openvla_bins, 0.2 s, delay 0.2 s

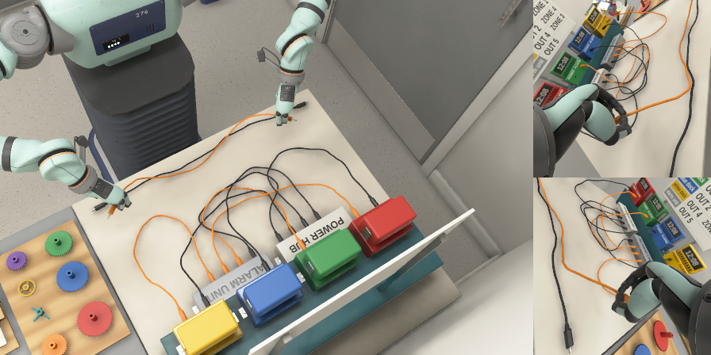R -348 61 1252, -10 40 91, 92 39 -7, 0, tips 14 32 90, 16 44 92, 5 37 54. L 34 -153 1383, -8 39 92, 6 -92 39, 0, tips 13 -33 90, 16 -44 92, 6 -36 54. Base. Camera 1290, 8 -41 -91

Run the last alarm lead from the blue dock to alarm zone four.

133 125 120 131 112 91 0 128 128 128 128 128 128 128 128 128 114 136 113 124 143 165 0 127 131 131 128 126 131 128 128 128 128 128 128
